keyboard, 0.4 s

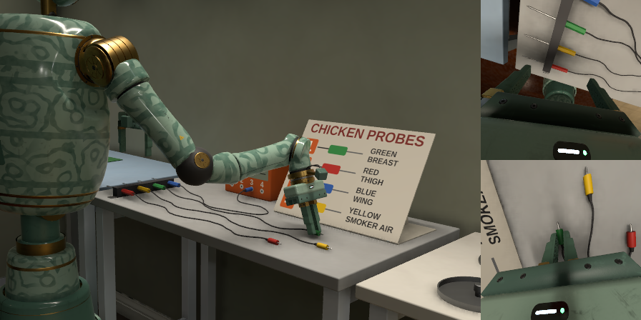R 195 441 1485, 24 94 -24, -72 0 -70, 12. L -333 309 1897, -1 100 0, 78 1 -62, 110. Base. Camera 461, 0 17 98, 100 -1 0

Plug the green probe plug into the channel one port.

R> a25 r51 w40 q10 x12
